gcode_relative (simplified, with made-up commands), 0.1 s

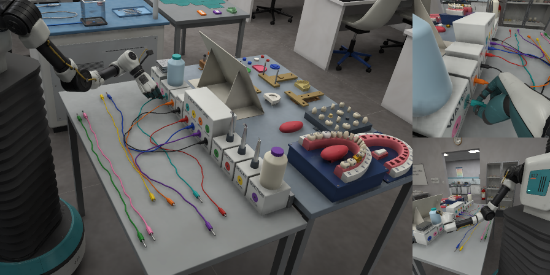R 456 -525 53, 38 -42 -82, -74 -67 0, 1, tips 16 35 124, 16 57 126, 7 45 63, -10 43 56, -22 42 51. Base. Camera -1160 -1137 1022, 80 18 -57, 28 -96 9

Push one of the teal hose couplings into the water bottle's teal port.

G91 G1 X-0.3 Y0.2 Z0.3 A0.2 B0.2 C0.4 S0.0
M100 (thumb) -3.6 -18.9 10.0
M100 (index) -4.0 18.9 12.0
